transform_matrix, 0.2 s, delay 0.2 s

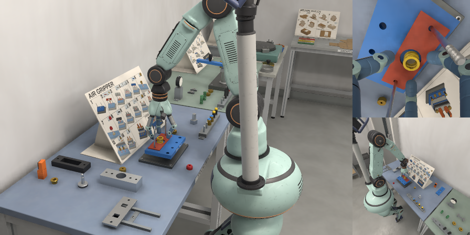R 298 -4 87, -3 1 -100, 100 0 -3, 50, tips 0 -34 147, 28 16 146, -28 16 146. Base. Camera -201 1256 768, 30 -86 -41, -94 -34 3
matrix: -0.001 1.000 -0.027 0.298 1.000 0.001 0.009 -0.004 0.009 -0.027 -1.000 0.087; gripper: 0.050; thumb: 0.000 -0.034 0.147; index: 0.028 0.016 0.146; middle: -0.028 0.016 0.146
base: 0.000 0.000 0.000

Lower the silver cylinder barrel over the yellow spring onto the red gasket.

matrix: -0.295 0.955 -0.019 0.307 0.955 0.295 0.003 0.047 0.009 -0.017 -1.000 0.101; gripper: 0.083; thumb: 0.000 -0.050 0.146; index: 0.043 0.025 0.146; middle: -0.043 0.025 0.146
